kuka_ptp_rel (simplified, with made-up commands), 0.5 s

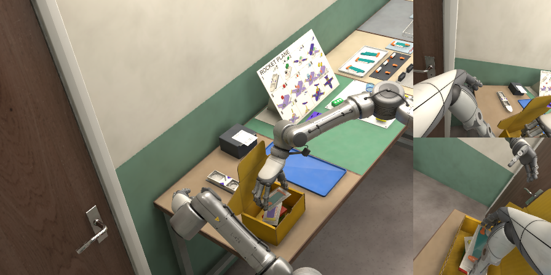R joints 94 46 -85 80 124 -49 -24, 730 -62 930, -9 7 -99, 37 93 3, 101, tips 9 -10 133, 25 108 136, 7 107 135, -11 108 131. L joints 80 38 -25 49 88 -73 26, 860 180 1104, -13 -73 -67, -98 18 0, 104, tips 9 10 133, 25 -112 135, 7 -113 135, -11 -113 131. Torso joints 601. Base. Camera 180 1066 2218, 45 -65 -62, -87 -47 -15

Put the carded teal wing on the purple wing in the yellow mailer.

R: PTP_REL {A1 -4.68, A2 -2.74, A3 -0.40, A4 -2.87, A5 -1.73, A6 2.65, A7 -3.02}
R: GRIP(86.3)
L: PTP_REL {A1 -0.16, A2 0.12, A3 0.03, A4 0.41, A5 -0.01, A6 0.02, A7 0.21}
